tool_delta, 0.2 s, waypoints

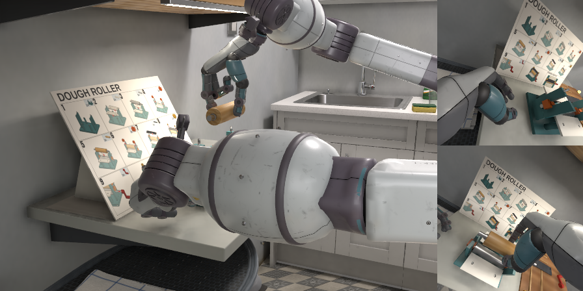R 18 169 1091, 9 100 -2, -89 9 44, 19, tips 23 31 153, 25 84 155, 9 56 79. L -79 327 885, 43 51 75, 90 -28 -33, 24, tips 22 -36 153, 30 -80 155, 6 -80 155. Base. Camera 1249, 0 23 97, 100 0 0

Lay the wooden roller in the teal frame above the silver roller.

R517503523499501500485t505535489i504466488m500500500 L501500500500500500501t500500500i500500500m500500500 B500500500
